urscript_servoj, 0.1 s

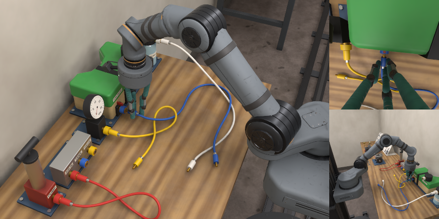R joints -44 58 43 82 -16 64 99, 594 7 40, 1 2 -100, 74 -67 -1, 20. Torso joints 676. Base. Camera 163 832 989, 26 -65 -71, -92 -38 1
servoj([-0.7661, 1.0209, 0.7466, 1.4357, -0.2739, 1.1193, 1.7334])
rq_move(215)
set_torso([0.676])
set_base([0.000, 0.000, 0.0000])

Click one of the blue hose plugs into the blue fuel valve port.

servoj([-0.7494, 0.9930, 0.7670, 1.3977, -0.2783, 1.1259, 1.7445])
rq_move(230)
set_base([0.000, 0.000, -0.0001])
